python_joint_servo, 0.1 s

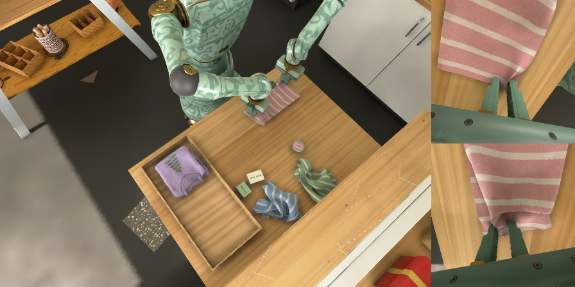R joints 120 25 -123 105 -104 72 -50, 505 -113 21, -1 1 -100, 97 26 0, 18. L joints 125 22 -129 112 -101 64 -15, 473 106 19, 0 0 -100, -98 -18 0, 14. Torso joints 177. Base. Camera 815 -543 1011, -28 20 -94, 61 79 -1
right.servo_j([2.091, 0.440, -2.140, 1.830, -1.809, 1.250, -0.880])
right.gripper.move(0.018)
left.servo_j([2.186, 0.383, -2.251, 1.953, -1.767, 1.115, -0.262])
left.gripper.move(0.014)
torso.move(0.177)
base.move(0.000, 0.000, 0.000)

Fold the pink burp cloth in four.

right.servo_j([2.092, 0.438, -2.141, 1.830, -1.810, 1.252, -0.877])
right.gripper.move(0.014)
left.servo_j([2.184, 0.381, -2.251, 1.952, -1.767, 1.115, -0.260])
